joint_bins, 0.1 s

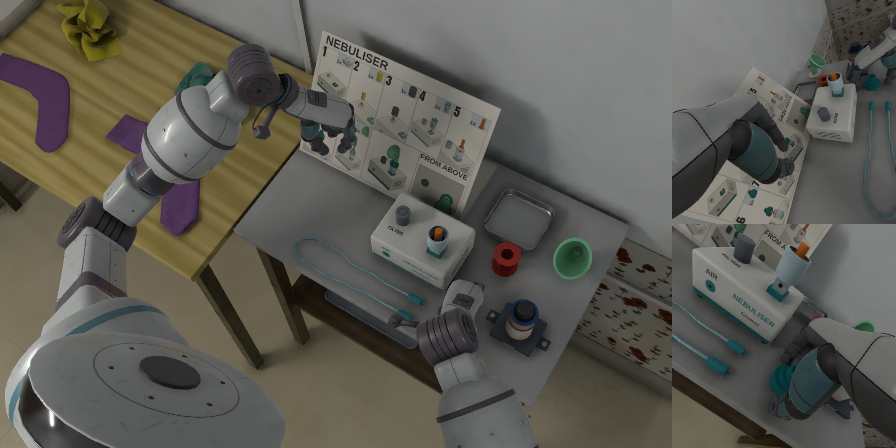R joints 58 29 -61 115 19 -78 47, 610 34 800, 0 0 -100, 94 35 0, 64, tips 21 16 153, 30 100 155, 6 100 154. L joints 40 51 4 112 69 -87 -14, 636 410 1008, 0 -1 -100, -82 57 0, 5, tips 21 -40 153, 24 -76 155, 9 -54 93. Torso joints 480. Base. Camera 170 -289 2220, 26 41 -88, 74 -66 -9

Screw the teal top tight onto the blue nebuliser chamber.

128 128 128 128 128 128 128 127 128 130 128 128 125 128 128 125 128 128 128 128 128 128 128 128 10 128 128 128 128 128 128 128 128 128 128 128 128 128
